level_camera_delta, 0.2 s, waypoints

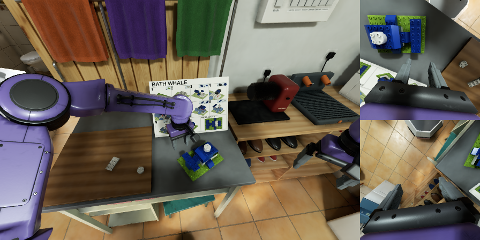R 397 397 189, 0 100 0, -82 0 57, 94. L 1 511 373, 1 100 0, -91 1 -42, 45. Base. Camera 634, 0 70 71, 100 0 0

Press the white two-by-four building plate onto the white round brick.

R500500500500500500500 L430506492500522501500 B500500500
